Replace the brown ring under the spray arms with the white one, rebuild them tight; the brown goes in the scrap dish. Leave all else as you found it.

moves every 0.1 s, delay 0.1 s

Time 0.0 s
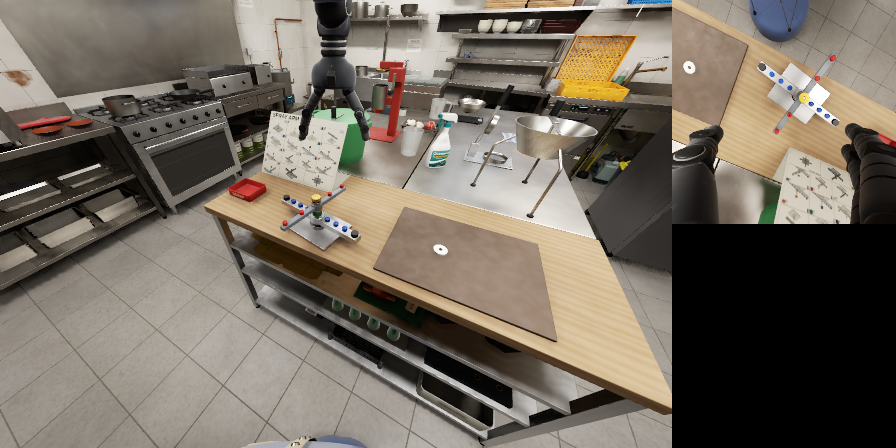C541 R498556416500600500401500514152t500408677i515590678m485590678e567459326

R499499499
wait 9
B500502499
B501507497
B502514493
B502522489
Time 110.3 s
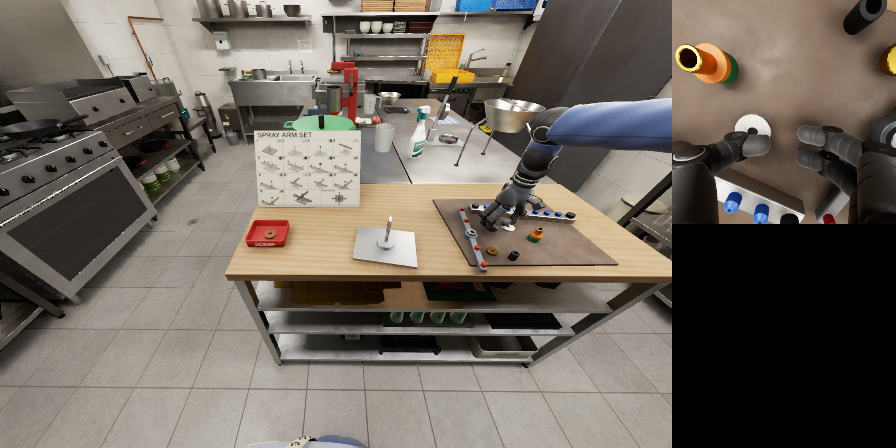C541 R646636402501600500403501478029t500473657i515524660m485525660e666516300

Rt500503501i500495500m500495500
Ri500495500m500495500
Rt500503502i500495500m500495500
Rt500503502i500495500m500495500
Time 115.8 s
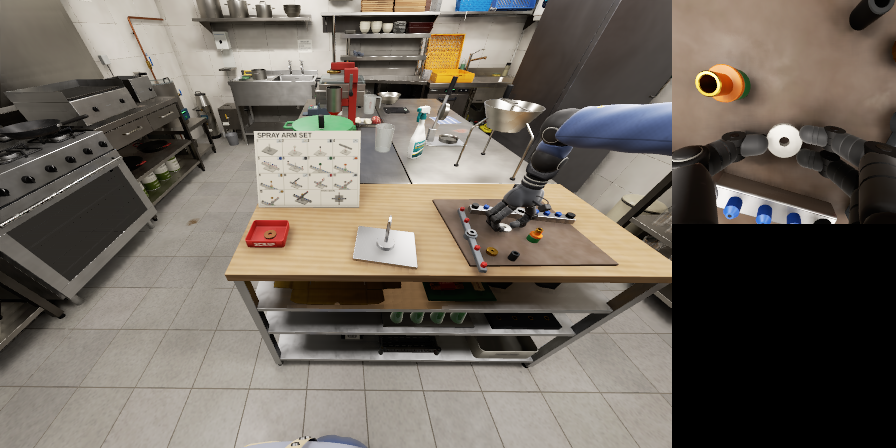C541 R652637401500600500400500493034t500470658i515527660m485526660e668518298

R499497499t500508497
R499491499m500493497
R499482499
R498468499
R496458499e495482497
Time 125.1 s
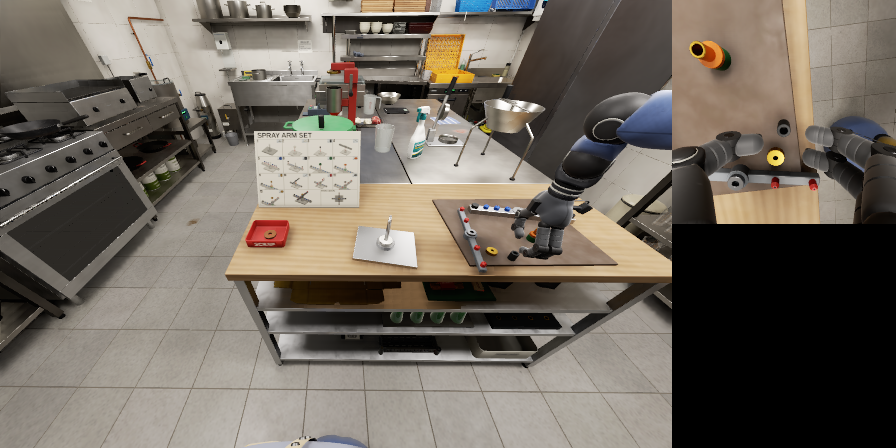C541 R638622366500600500479500402045t500465659i515533660m485533660e680511269

R498524500t500506500i500495500m500495500
R498527500t500502500i500499500m500500501
R499522499t500502499i500499499m500499499e502510504
R499513499t500501500i500497500m500499500e501505502
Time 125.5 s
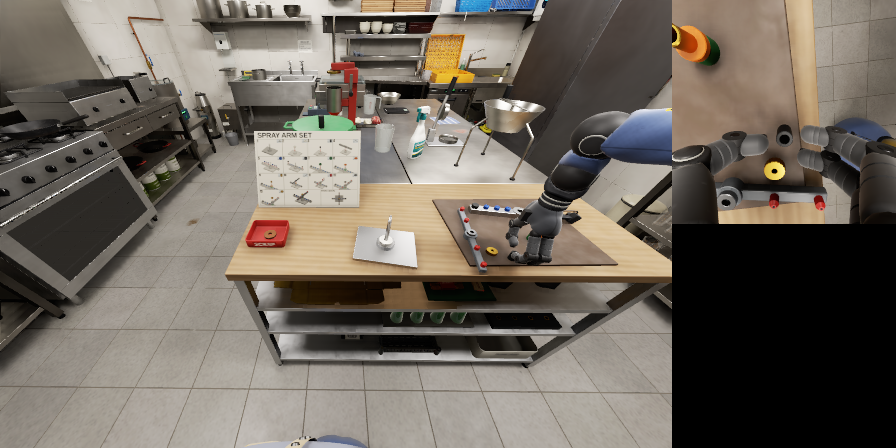C541 R637632366500600499479499402034t500471659i515528660m485527660e680515272

Rt500500499i500498499m500498499
R499500499t500503499i500496499m500496499
R499499499t500501500i500499500m500499500
Rt500503500i500498500m500498500
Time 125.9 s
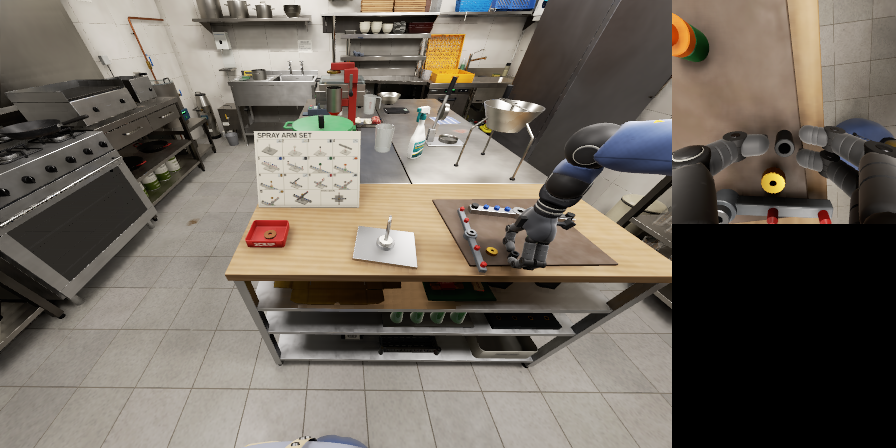C541 R637636366500600500479500402031t500472658i515526659m485525659e680516273

Rt500500501i500500501m500500501
Rt500502501i500498501m500498501
Rt500504501i500496501m500496501
Rt500505500i500495500m500495500
Rt500504500i500495500m500495500
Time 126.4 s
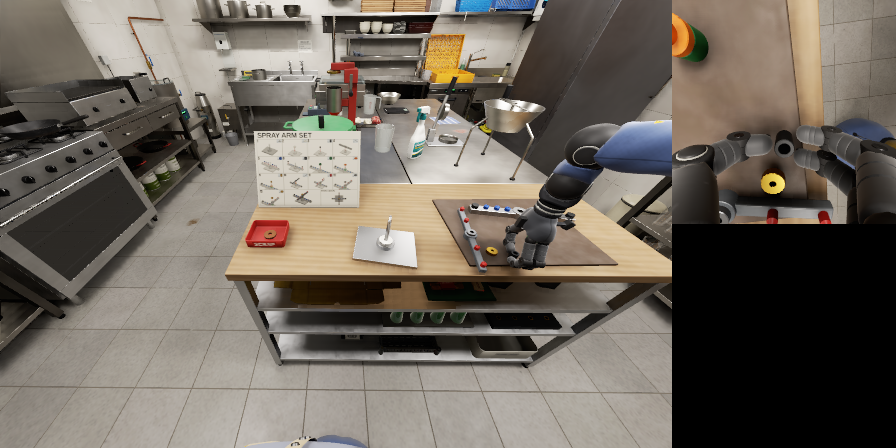C541 R637636366500600500479500402024t500476659i515522660m485522660e680516272

Rt500503500i500495500m500495500
Rt500503500i500495500m500495500
Rt500503500i500495500m500495500
Rt500504500i500495500m500495500
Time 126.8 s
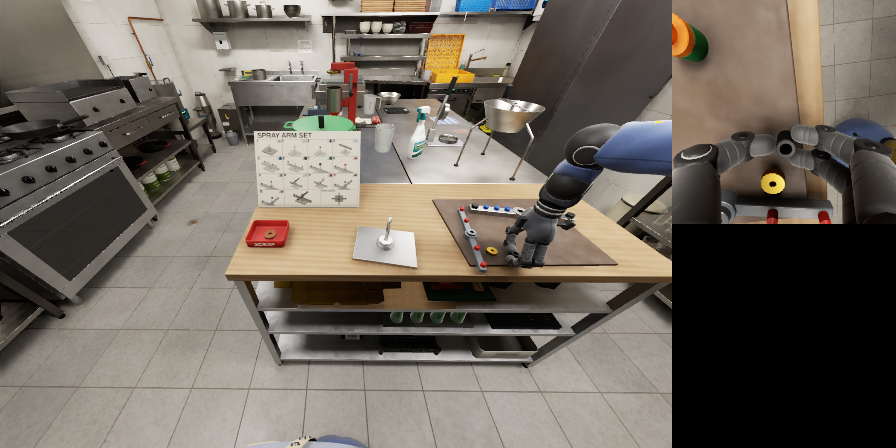C541 R637636366500600500479500402014t500480659i515517660m485516660e680516272

Rt500500499i500500499m500499499
Rt500502498i500499499m500498498
Rt500504497i500497498m500497498
Rt500506497i500496498m500496498
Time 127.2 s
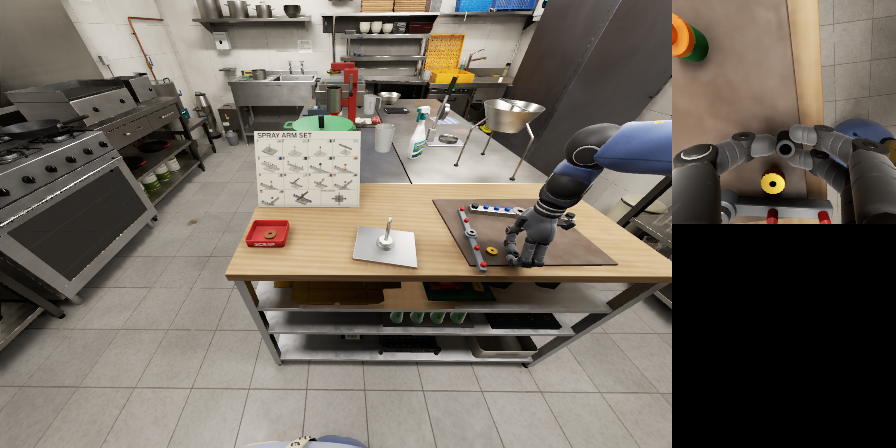C541 R637636366500600500479500402012t500480659i515515660m485515660e680516272

hold
Rt500505498i500495498m500494498
R499497499
R499490499
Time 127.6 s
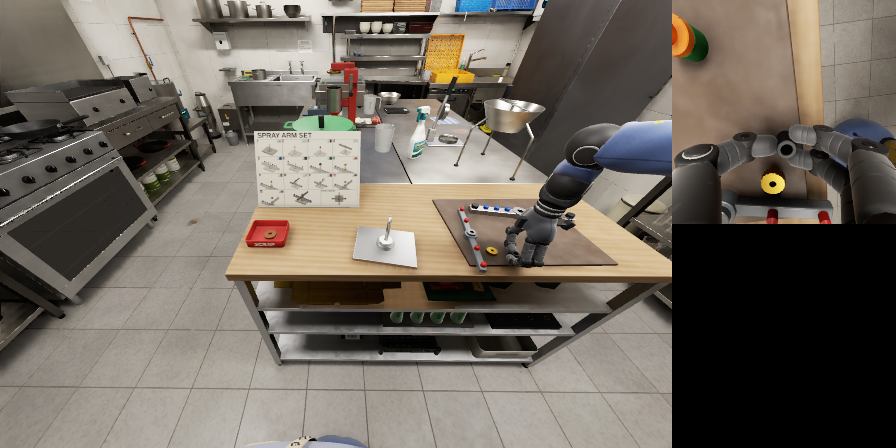C541 R637636366500600500479500402010t500482658i515515660m485514660e680516272

R499481499
R498468499
R496458500e497485494
R489456501e494481499
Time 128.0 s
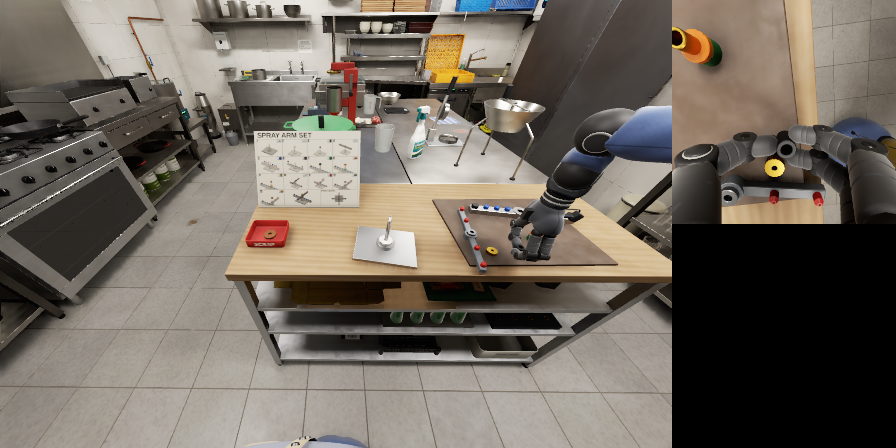C541 R637627366500600500479500402010t500482658i515514660m485514660e680514270

R479461502e491482506
R467471504e488483514
R456480507e484483522
R450486508e482484526
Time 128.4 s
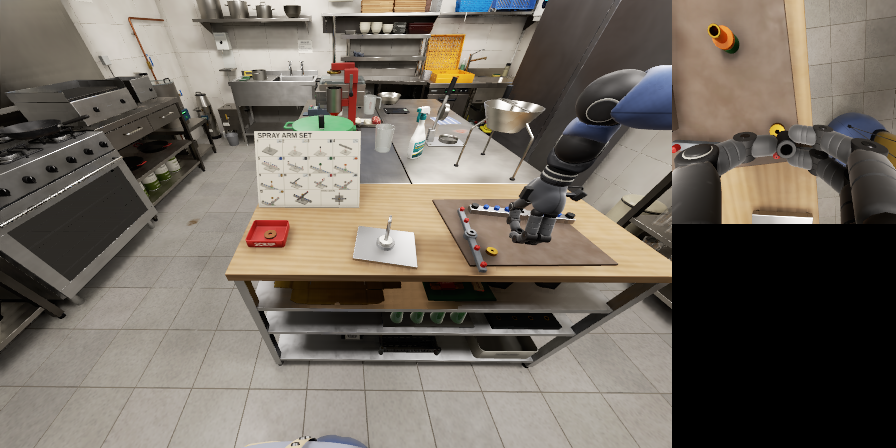C541 R627612368500600500479501402010t500482658i515514660m485514660e676505272

R446488508e480486529
R446489507e480487528
R446488507e478487528
R446489507e477488528
